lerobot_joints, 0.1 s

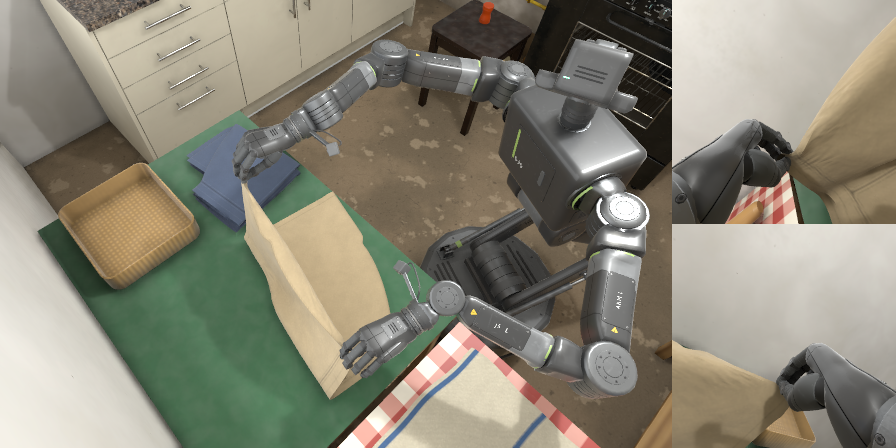R joints 107 29 -81 70 44 -43 48, 782 -127 1067, 59 11 -80, 78 15 60, 0, tips 13 52 119, 19 57 125, 3 57 126, -12 52 122, -28 54 109. L joints 89 54 -76 103 15 -63 75, 683 292 948, 59 12 -80, -78 -16 -61, 0, tips 16 -50 121, 25 -58 126, 4 -57 125, -12 -51 122, -27 -53 109. Torso joints 178. Base. Camera 794 533 1871, -17 -51 -85, -95 32 0
{"right_j1.pos": 106.8, "right_j2.pos": 28.7, "right_j3.pos": -80.9, "right_j4.pos": 70.2, "right_j5.pos": 44.2, "right_j6.pos": -42.7, "right_j7.pos": 47.8, "right_grip.pos": 0, "right_thumb_x.pos": 13.4, "right_thumb_y.pos": 51.7, "right_thumb_z.pos": 119.5, "right_index_x.pos": 19.1, "right_index_y.pos": 56.5, "right_index_z.pos": 124.6, "right_middle_x.pos": 3.1, "right_middle_y.pos": 57.1, "right_middle_z.pos": 125.6, "right_ring_x.pos": -12.3, "right_ring_y.pos": 51.9, "right_ring_z.pos": 121.9, "right_little_x.pos": -27.6, "right_little_y.pos": 53.8, "right_little_z.pos": 109.2, "left_j1.pos": 88.6, "left_j2.pos": 53.9, "left_j3.pos": -76.4, "left_j4.pos": 103.0, "left_j5.pos": 15.5, "left_j6.pos": -62.8, "left_j7.pos": 74.9, "left_grip.pos": 0, "left_thumb_x.pos": 15.8, "left_thumb_y.pos": -49.6, "left_thumb_z.pos": 120.7, "left_index_x.pos": 25.4, "left_index_y.pos": -58.3, "left_index_z.pos": 125.6, "left_middle_x.pos": 4.1, "left_middle_y.pos": -56.8, "left_middle_z.pos": 125.2, "left_ring_x.pos": -12.5, "left_ring_y.pos": -51.2, "left_ring_z.pos": 121.6, "left_little_x.pos": -27.5, "left_little_y.pos": -52.9, "left_little_z.pos": 109.4, "t1.pos": 178.2, "forward.pos": 0.0, "left.pos": 0.0, "turn_left.pos": 0.0}

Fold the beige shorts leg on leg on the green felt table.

{"right_j1.pos": 104.8, "right_j2.pos": 31.3, "right_j3.pos": -80.5, "right_j4.pos": 75.0, "right_j5.pos": 40.4, "right_j6.pos": -43.1, "right_j7.pos": 51.3, "right_grip.pos": 0, "right_thumb_x.pos": 19.1, "right_thumb_y.pos": 72.3, "right_thumb_z.pos": 107.4, "right_index_x.pos": 19.5, "right_index_y.pos": 39.5, "right_index_z.pos": 117.1, "right_middle_x.pos": 4.3, "right_middle_y.pos": 46.5, "right_middle_z.pos": 120.5, "right_ring_x.pos": -12.3, "right_ring_y.pos": 51.9, "right_ring_z.pos": 121.9, "right_little_x.pos": -27.5, "right_little_y.pos": 54.3, "right_little_z.pos": 109.2, "left_j1.pos": 87.2, "left_j2.pos": 54.8, "left_j3.pos": -76.5, "left_j4.pos": 104.9, "left_j5.pos": 13.6, "left_j6.pos": -63.1, "left_j7.pos": 76.3, "left_grip.pos": 0, "left_thumb_x.pos": 19.4, "left_thumb_y.pos": -73.0, "left_thumb_z.pos": 107.4, "left_index_x.pos": 19.9, "left_index_y.pos": -37.7, "left_index_z.pos": 116.5, "left_middle_x.pos": 4.0, "left_middle_y.pos": -48.0, "left_middle_z.pos": 120.5, "left_ring_x.pos": -12.5, "left_ring_y.pos": -51.2, "left_ring_z.pos": 121.6, "left_little_x.pos": -27.4, "left_little_y.pos": -52.9, "left_little_z.pos": 109.4, "t1.pos": 178.3, "forward.pos": 0.3, "left.pos": -0.2, "turn_left.pos": 0.0}
